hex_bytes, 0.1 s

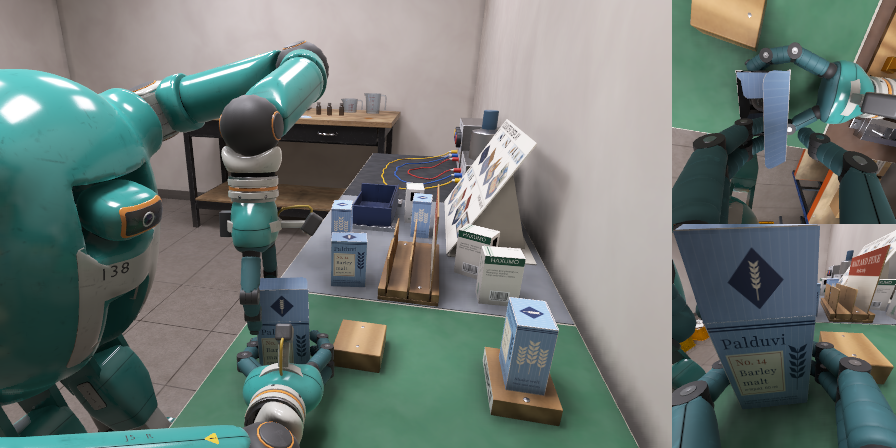R -52 371 511, 3 18 98, 100 -2 -3, 64, tips 0 -56 147, 12 26 150, -12 26 150. L -96 303 487, 1 99 -17, 2 -17 -99, 29, tips 0 24 146, 12 -22 146, -12 -23 146. Base. Camera 411, 0 35 94, 100 -1 0

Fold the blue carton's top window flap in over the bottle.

8008008008008008009C580080080080080080080080080081A8087837A8803800BD5800800800800800800800800800800800800
